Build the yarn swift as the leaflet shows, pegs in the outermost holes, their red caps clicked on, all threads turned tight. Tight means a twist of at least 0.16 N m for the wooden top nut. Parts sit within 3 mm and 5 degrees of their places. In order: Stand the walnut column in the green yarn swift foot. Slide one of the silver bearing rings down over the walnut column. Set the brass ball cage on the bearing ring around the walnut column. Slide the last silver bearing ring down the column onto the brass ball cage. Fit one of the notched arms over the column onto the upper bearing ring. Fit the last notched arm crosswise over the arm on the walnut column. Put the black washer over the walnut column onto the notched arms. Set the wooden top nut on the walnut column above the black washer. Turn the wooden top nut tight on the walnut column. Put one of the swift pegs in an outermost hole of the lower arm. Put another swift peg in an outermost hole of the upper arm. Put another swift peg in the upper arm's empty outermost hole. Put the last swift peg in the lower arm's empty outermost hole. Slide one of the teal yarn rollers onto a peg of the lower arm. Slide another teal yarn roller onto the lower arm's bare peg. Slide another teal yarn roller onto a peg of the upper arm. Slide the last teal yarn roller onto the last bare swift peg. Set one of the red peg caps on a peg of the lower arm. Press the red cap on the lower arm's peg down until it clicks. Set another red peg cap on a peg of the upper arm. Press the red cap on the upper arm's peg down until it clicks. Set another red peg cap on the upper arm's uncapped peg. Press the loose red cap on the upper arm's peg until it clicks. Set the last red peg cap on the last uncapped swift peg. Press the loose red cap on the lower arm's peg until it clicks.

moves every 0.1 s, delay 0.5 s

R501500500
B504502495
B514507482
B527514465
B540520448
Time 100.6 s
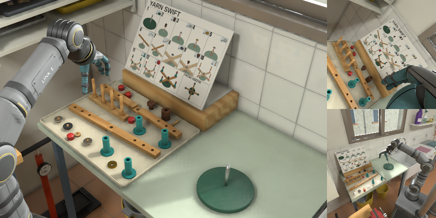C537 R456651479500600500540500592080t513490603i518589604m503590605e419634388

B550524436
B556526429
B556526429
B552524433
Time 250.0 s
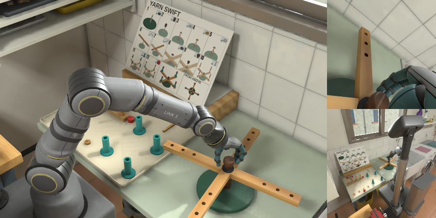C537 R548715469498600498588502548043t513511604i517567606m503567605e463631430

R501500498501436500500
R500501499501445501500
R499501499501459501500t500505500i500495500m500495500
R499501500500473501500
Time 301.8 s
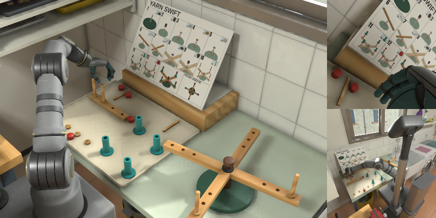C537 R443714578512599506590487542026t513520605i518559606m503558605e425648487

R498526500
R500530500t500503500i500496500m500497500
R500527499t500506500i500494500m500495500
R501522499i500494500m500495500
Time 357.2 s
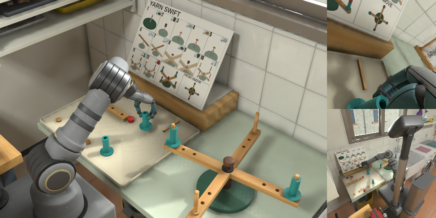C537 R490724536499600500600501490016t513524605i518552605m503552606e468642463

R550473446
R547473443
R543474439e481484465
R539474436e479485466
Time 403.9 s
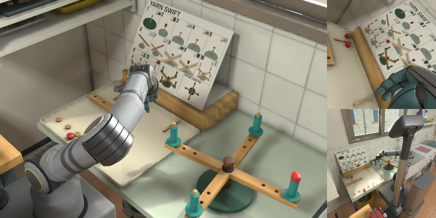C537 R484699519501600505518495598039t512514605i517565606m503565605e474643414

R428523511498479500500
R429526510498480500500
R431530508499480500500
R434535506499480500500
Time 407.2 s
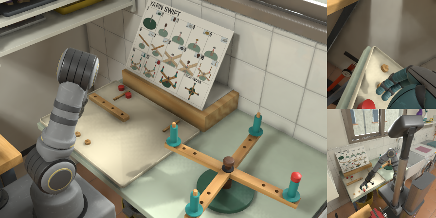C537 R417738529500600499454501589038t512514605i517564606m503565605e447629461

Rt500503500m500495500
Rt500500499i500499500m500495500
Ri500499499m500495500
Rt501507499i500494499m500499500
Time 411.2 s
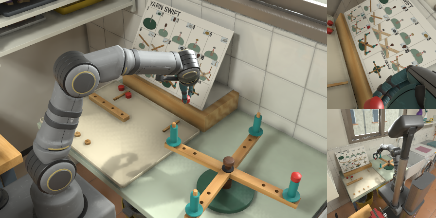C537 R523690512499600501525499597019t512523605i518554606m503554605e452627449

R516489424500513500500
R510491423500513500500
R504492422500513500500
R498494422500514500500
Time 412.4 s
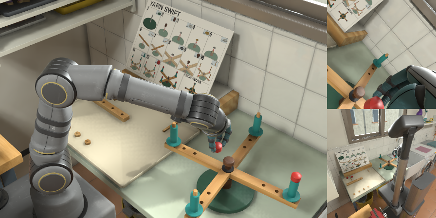C537 R534682444500600503564498577019t512523605i518554606m503554605e444623435

hold
R499504499
hold
hold
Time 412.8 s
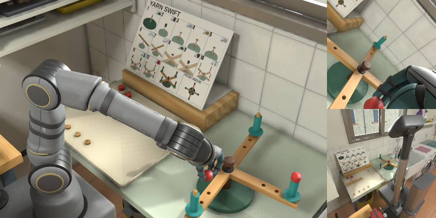C537 R528690429500600502570498571019t513522604i518554606m503554605e441622433

hold
hold
hold
R501500501
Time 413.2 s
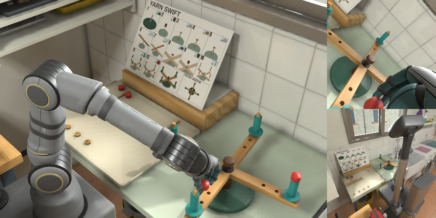C537 R527693428500600502571499571019t513522604i518554606m503554605e441622432

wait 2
R495503502499500500500
R489505503497500500500
R485507504496500499500
R485507504496500499500
R489507503
R494507501
R498507500
R500508500
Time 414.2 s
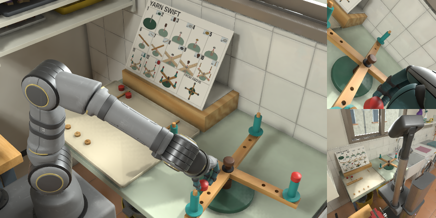C537 R525694428500600501571499571019t513522604i518554606m503554605e438622432

R501510500
R501510501
R501508501
Rt501516496i498488496m501495498
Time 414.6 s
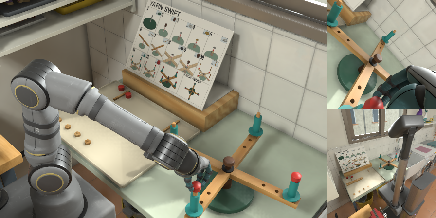C537 R521696429501600498571501571019t513522604i518554606m503554605e435622432

hold
R500501500
hold
hold
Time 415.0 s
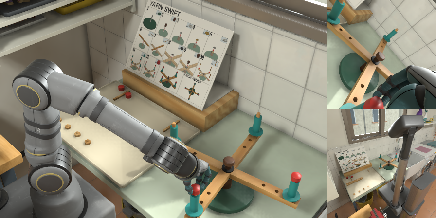C537 R521699429501600498571501571019t513522604i518554606m503554605e437622432

hold
hold
Rt500509498i500494498m500498499
Rt500500499i500499500m500499500
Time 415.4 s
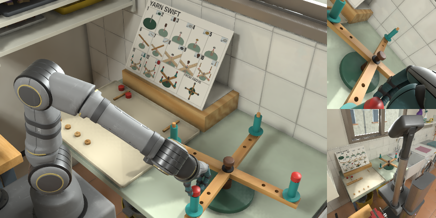C537 R521700429501600498571501571019t513522605i517554606m504553605e437622432

Rt500499500i500501500m500501500
Rt500499500i500502500m500502500
Rt500499500i500502500m500503500
Rt500498500i500503500m500503500
Rt500494500i500507500m500507500
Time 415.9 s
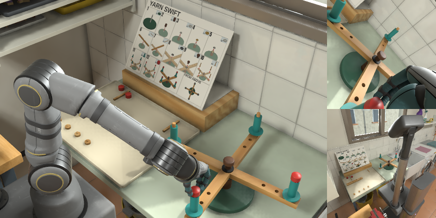C537 R521700429501600498571501571020t513522605i517554606m504554605e437622432

Rt500496500
Rt500498500
Ri501501499
hold
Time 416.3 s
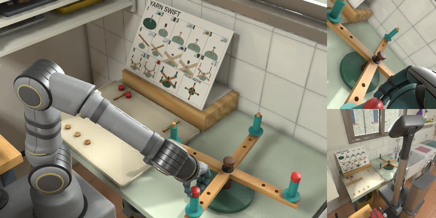C537 R521700429501600498571501571024t513519605i517556606m504556605e437622432

hold
R501497500
R501493500502500501500
R501488500t500507499i500496500m500495500
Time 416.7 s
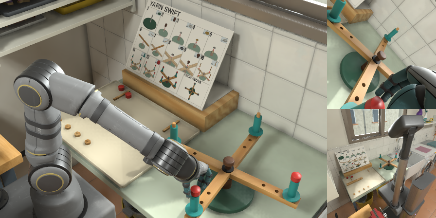C537 R521700429501600498571501571034t513516605i517562605m504562605e437622432

R501484499t500513499i500490500m500489500
R501486499t500512500i500489500m500488500
R501491499501500500500t500502500i500497500m500499500
R501498500t501514496i499492498m500496498
R501502500t500502500i500497500m500497500
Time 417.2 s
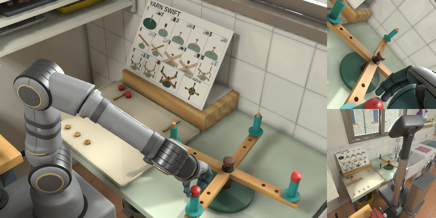C537 R521699429500600499571501571032t513517605i518562605m504562605e437622432

R500505499501500500500t501509497i500494498m500495499
R499507498502501499500t502518492i500488495m500492497
R498510496504500497500t500498500i500501500m500501500
R497513495506500496500t501508497i499495499m500497499
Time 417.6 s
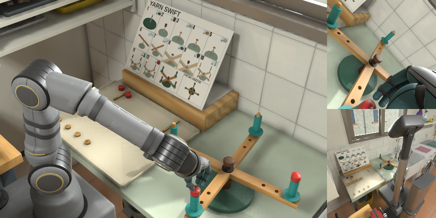C537 R521695428500600500571500571014t513527604i518553605m503554605e436622432

R496516495506500496500t499491504i500505503m500503503
R497518496506500496500t500498502i500502501m500501501
R498519498505500497500t500503499i500498499m500498500
R500520500504500497500t500495501i500504502m500501500
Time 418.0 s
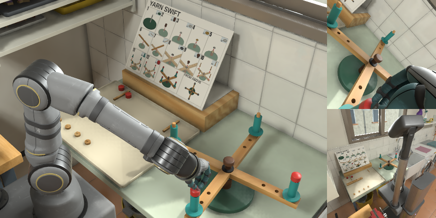C537 R521697428501600502571498571000t513538601i518546603m503547603e436622432

R501521501503500498500i501506503
R502520502t500494502i501507504
R502519503501500500500t500495502i501509504
Rt500495502i501511504
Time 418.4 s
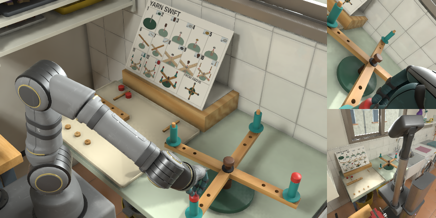C537 R520701427506599509570490570001t513534603i517545603m503549605e438622431

R502511503i501514504
R501503502499500502500i501516505
R501496502497500503500i501517505
R501489502495500504500i501518504
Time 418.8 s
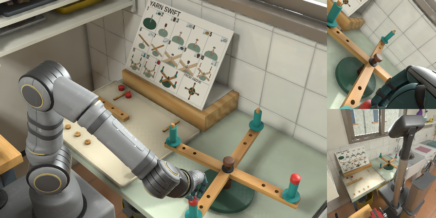C537 R520704426509599512570486570003t513530604i517542603m503550605e440622431

R502487503494499505500t500501500i502518504
R503485505493499505500t500502499i501514502
R504484506493500505500t500497499i501514501m500505500
R505483507493500504500t500491500i500509499m500512501
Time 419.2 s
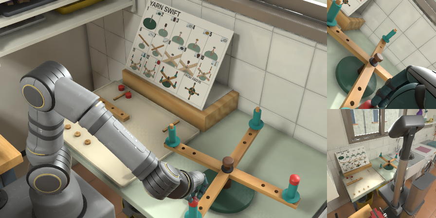C537 R520703426508599511571486569007t513527605i517544604m503550605e440622431

R504485505495501503500t500486500i499504498m500515500
R504490504497500502500t500489500i499500498m500511500
R502495502i499498499
hold
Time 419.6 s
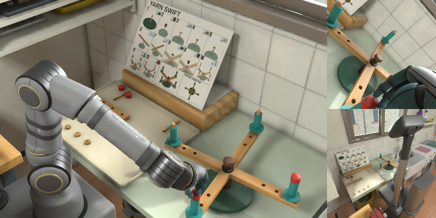C537 R521699427503600505571494571016t513528605i519562607m503550605e437622432

hold
hold
R500506501
R499511501
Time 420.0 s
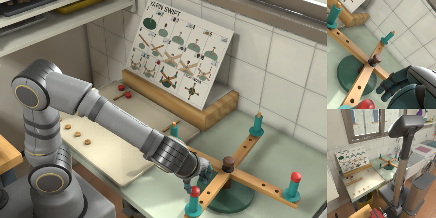C537 R521695428500600501571499571037t512515605i518566605m503564605e436622432

R499515501
R500514501
R500510501
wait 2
R501501500t500504500i500497500m500498500
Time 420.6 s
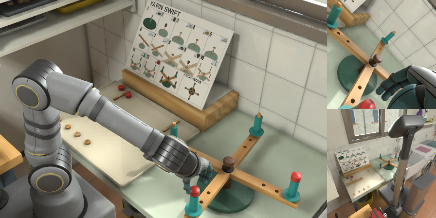C537 R521697429500600500571500571038t512514605i518565605m503565605e436622432

Rt500506500i500495500m500495500
Rt500506500i500495500
Rt500505500i500495500m500495500
Rt500505500i500495500m500495500
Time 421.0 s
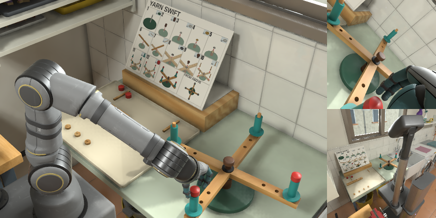C537 R521700429500600500571500571038t512514605i518565605m503565605e437622432

Rt500505500i500495500m500495500
Rt500505500i500494500m500495500
Rt500499500i500499500m500495500
Rm500495500
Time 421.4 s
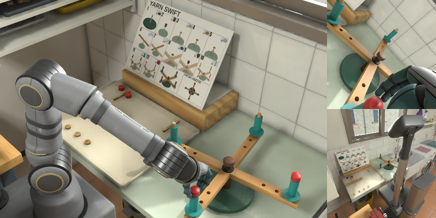C537 R521700429500600500571500571028t513519605i517560605m503560605e438622432

Rt501506499i500496499m500500499
Rt501513497i500492498m500500499
Rt501514497
Rt501511497m500498499
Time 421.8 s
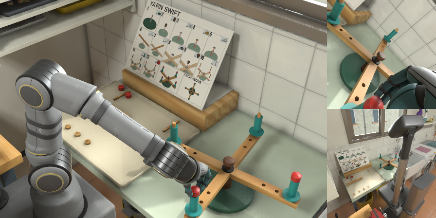C537 R521700429500600500571500571021t512522605i518556606m503555605e438622432

R501498501
R501496502
R502494503498500501500
R502494503497500502500
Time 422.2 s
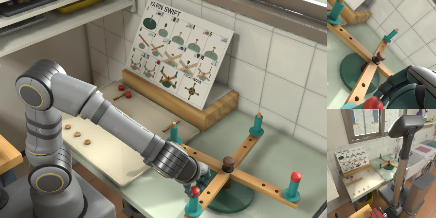C537 R521700429500600500571500571020t513522605i518556606m503555605e438622432

R502496503497500502500
hold
R501499501499500501500
hold
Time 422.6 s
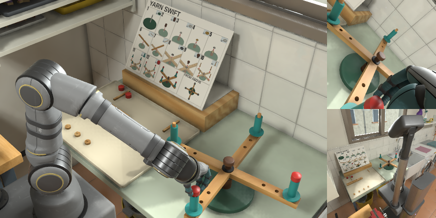C537 R521700429500600500571500571019t512523605i518556606m503555605e437622432

hold
hold
R500501499502500499500
R500503499503500498500
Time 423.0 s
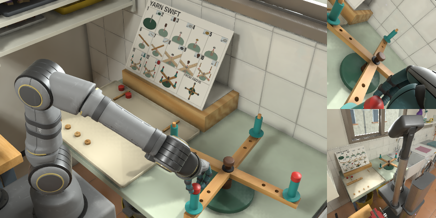C537 R522698429498600498571503571019t512523605i518556606m503555605e437622432

R499505498
R499506498t501507499i499494499
Rt500502500i500498500m500499500
Rt500499500i500501500m500501500
